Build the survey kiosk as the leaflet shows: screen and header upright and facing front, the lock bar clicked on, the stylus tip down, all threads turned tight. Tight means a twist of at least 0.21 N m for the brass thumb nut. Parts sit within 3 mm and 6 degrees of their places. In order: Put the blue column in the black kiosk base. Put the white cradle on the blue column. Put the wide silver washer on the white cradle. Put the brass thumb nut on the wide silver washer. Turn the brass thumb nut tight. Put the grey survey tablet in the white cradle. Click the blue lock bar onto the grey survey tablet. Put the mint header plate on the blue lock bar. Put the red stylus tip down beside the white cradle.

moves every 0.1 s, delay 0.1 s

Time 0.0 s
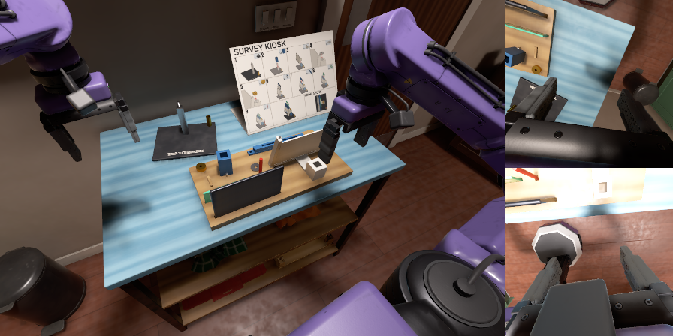C548 R550589342500600500586500551094e614570303 L431578334500600500414500450094e429522250 E470548

hold
R500498500 L500498500
R500493500e500493500 L500493500e500493500
R500486500e500486500 L500487500e500486500
R500479499e500479500 L500479499e500479500
R500473499e499477502 L500474499e500477500
R500471499e499476502 L500470499e501475500
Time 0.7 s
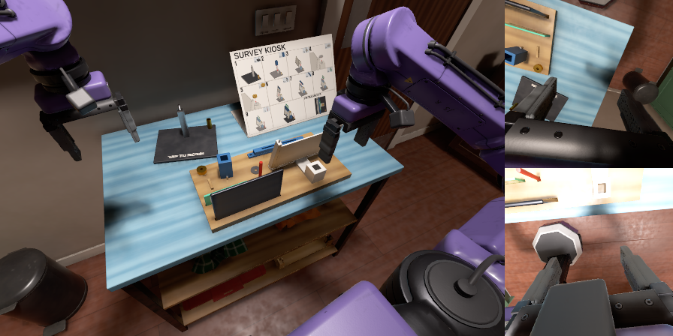C548 R550588342500600500586500551094e614570303 L431578334500600500414500450094e429522250 E470548

R499471500e499475502 L500471500e501475500
R499474500e499475501 L500474500e501476500
R500477500e500476500 L500477500e500477500
R500477500e500477500 L500477500e500477500
R500476500e500477500 L500477500e500477500
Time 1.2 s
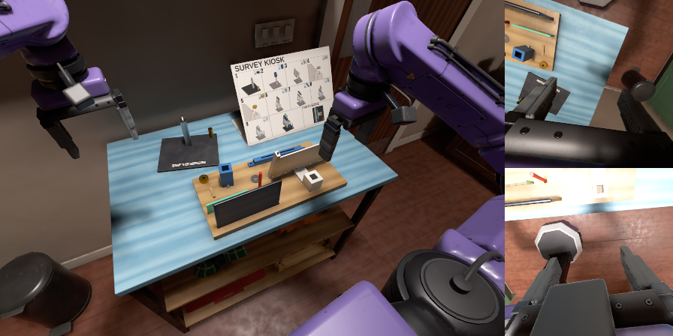C548 R550587342500600500586500551094e614570303 L431576334500600500414500450094e429522250 E470548

R500477500e500477500 L500478500e500477500
R500478500e500477500 L500478500e500477500
R500477500e500477500 L500477500e500476500
R500476500e500476500 L500476500e500476500
R500476499e500476500 L500476500e500476500
